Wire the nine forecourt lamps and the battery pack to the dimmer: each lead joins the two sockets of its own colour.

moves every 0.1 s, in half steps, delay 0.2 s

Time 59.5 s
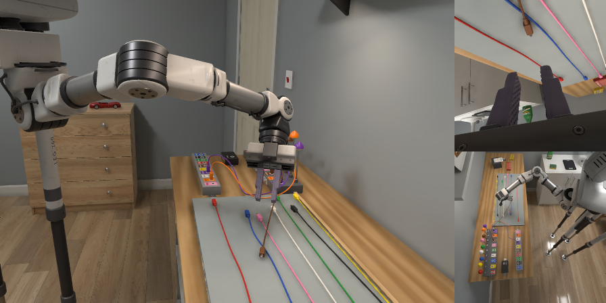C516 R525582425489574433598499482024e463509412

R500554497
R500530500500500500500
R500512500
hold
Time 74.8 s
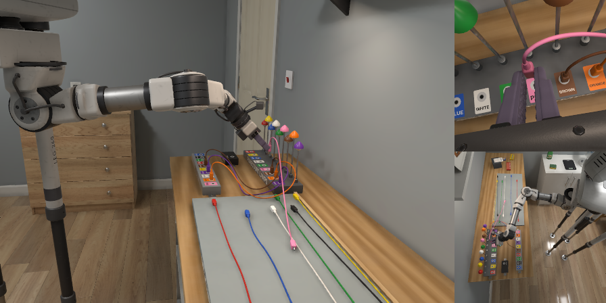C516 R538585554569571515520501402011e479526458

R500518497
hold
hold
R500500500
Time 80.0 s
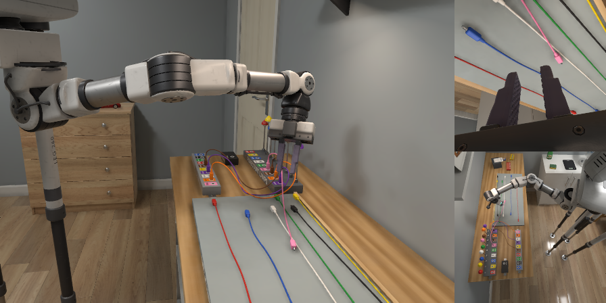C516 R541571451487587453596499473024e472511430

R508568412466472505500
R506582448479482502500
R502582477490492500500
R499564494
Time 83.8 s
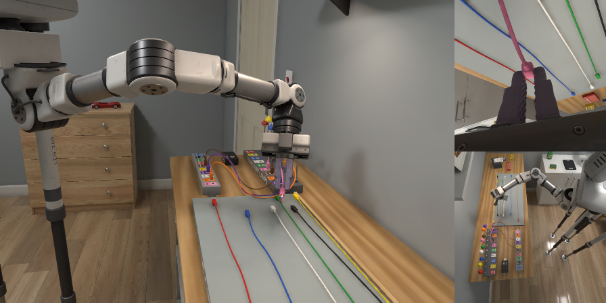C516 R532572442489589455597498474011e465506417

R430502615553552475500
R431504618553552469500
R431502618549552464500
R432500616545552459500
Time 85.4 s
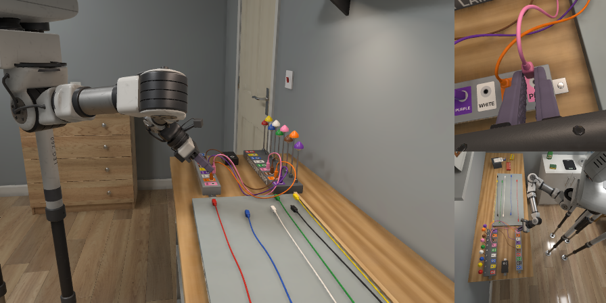C516 R489591513569571515521501402011e471521421

hold
R501500498
R501508498e500498503
R498516499
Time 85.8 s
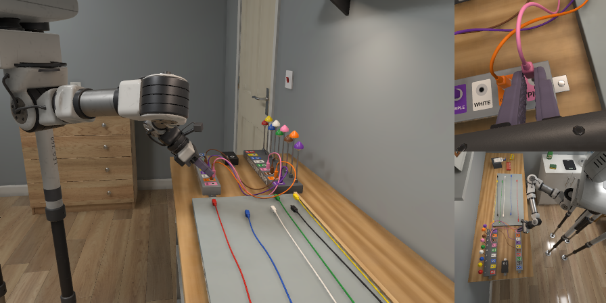C516 R490593513569571515521501402011e471522421

R498518499
R500518500
R500518500
R500518500
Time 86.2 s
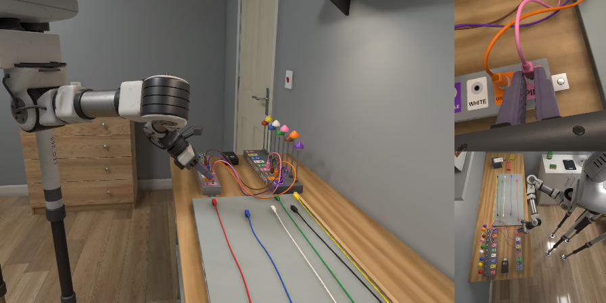C516 R489596513569571515521501402011e472524422

R500520500
R501524498498500506500
R501528498
R500532497498500509500
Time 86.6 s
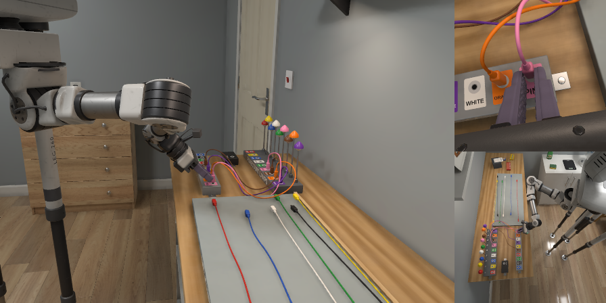C516 R489597513570570515521501402011e472525422

hold
R500520500
R500512500498502506500
R501506498498500503500
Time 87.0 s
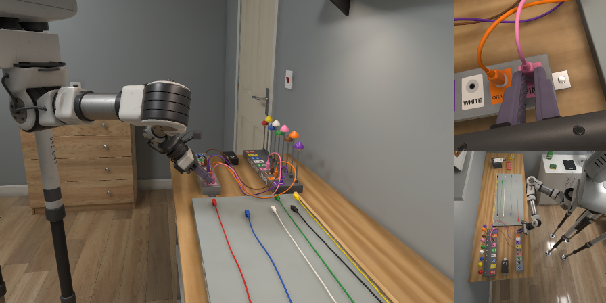C516 R489598513570570515521501402011e472526422

R501504498499500502500
hold
hold
R500500500500500500500
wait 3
R500500500500500500510
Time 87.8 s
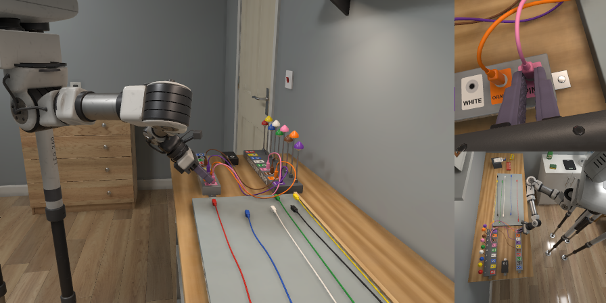C516 R489598513569570515520501402011e472526422

R500500500500500500508
hold
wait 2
R498490499
R496474499499500502500
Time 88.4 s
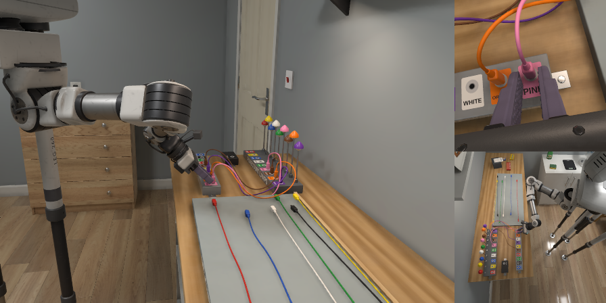C516 R489598513569570515520501402019e472526422

R492442497500502503500
R492412494499504504500e483444485
R503400485498514513500e479436482
R521404475495528526500e480444480
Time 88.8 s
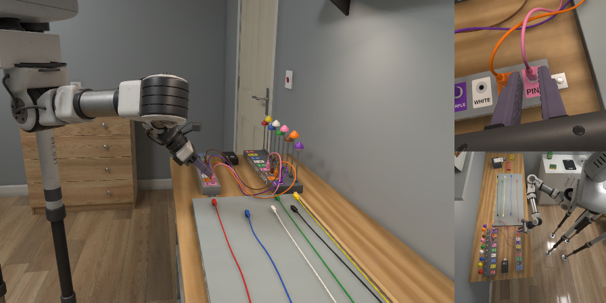C516 R488587512568572514519501402019e470519420

R544430468498540540500e486472485
R561460461500550550500e495492494
R571484458507556555500e502516497
R574496457511558556500
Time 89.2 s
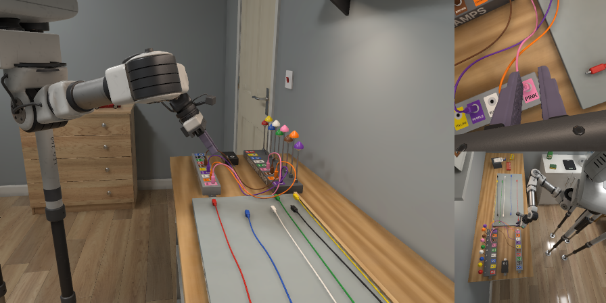C516 R496572506548588497492501400019e467512417

R574502457517556555500
R575502459522556551500
R576502457527556547500
R576502457532558544500
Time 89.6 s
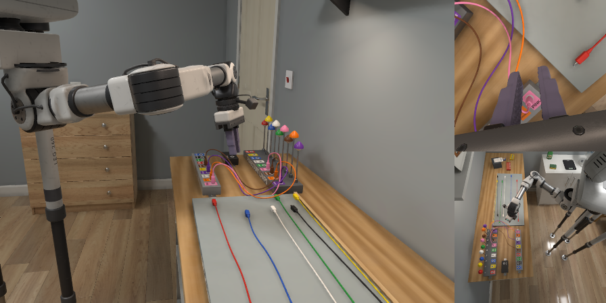C516 R512571497508600497452501412019e469519417

R576504457538558540500
R576504457540556537500
R578510458545556530500
R576518461548556526500
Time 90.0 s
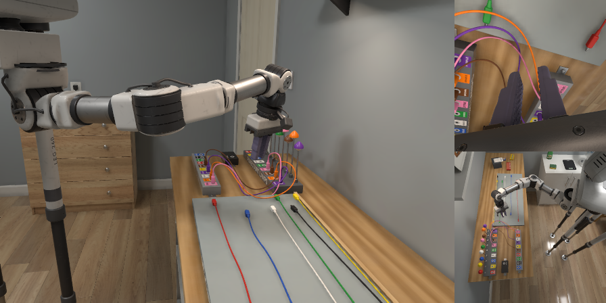C516 R528571488481595526420501440019e470529416

R566542464543550519500
R553566469535540513500
R533582482524526508500
R516586492513512502500
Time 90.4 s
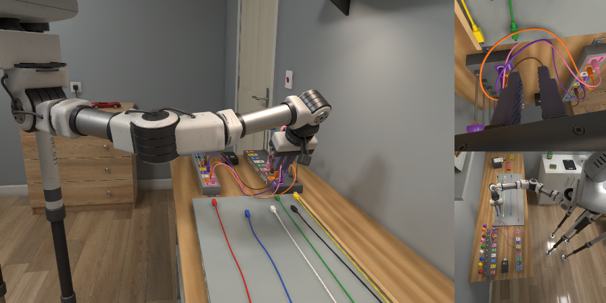C516 R543579480483578561404501472019e468543413

R506570499
R501546498
R500524500
hold
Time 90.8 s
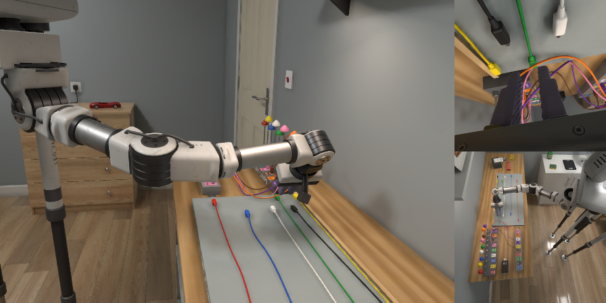C516 R545593479486573566403501478019e467552414

hold
hold
R496506505500500500496
R493514512
R493524517
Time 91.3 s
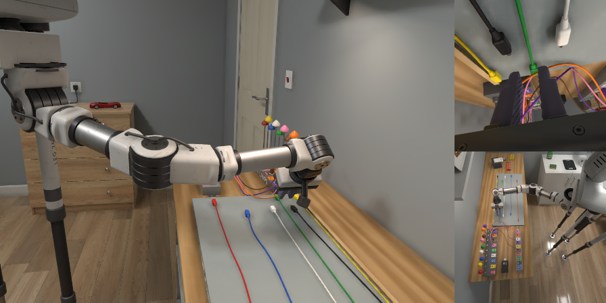C516 R545594479486574566403501478019e466553414

R494530515
R496528509
R498520503
hold
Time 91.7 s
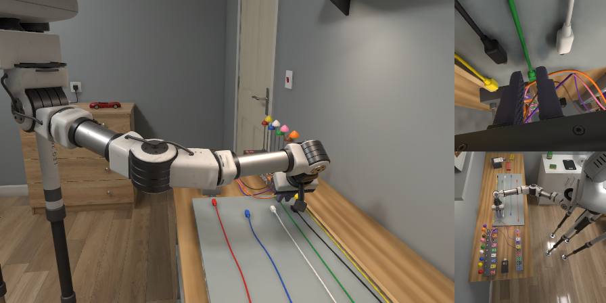C516 R543600482486574566403501478015e466556414

R500504500
R500502500498500499485
hold
hold
